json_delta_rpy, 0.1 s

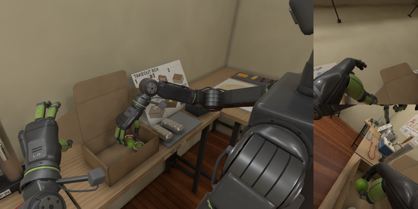R 486 152 930, 3 3 -100, 10 99 3, 33, tips 15 21 125, 24 68 125, 6 69 125, -10 43 56, -22 42 51. L 465 379 1128, 75 -56 -34, -41 1 -91, 89, tips 15 5 124, 24 -99 125, 6 -99 125, -10 -40 66, -21 -39 60. Base. Camera 23 506 1412, 59 -65 -49, -73 -68 2

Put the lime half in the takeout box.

{"right": {"position": {"x": 0.1, "y": 10.7, "z": -1.9}, "grip": 0.19}}
